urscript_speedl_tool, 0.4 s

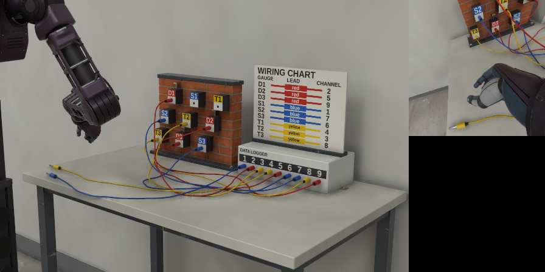R -407 437 1982, -51 62 59, 86 36 36, 11, tips 13 23 104, 13 56 105, 5 36 62, -8 34 56, -18 33 49. Base. Camera 561, 0 22 98, 100 0 0

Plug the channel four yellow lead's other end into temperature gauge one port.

speedl(in_tool([-0.084, -0.083, 0.131, 0.03, -0.44, -0.81]), a=5)
rq_move(220)
set_thumb([0.000, 0.000, 0.000])
set_index([0.000, 0.000, 0.000])
set_middle([0.000, 0.000, 0.000])
set_ring([0.000, 0.000, 0.000])
set_little([0.000, 0.000, 0.000])
set_base([0.000, 0.000, 0.000])
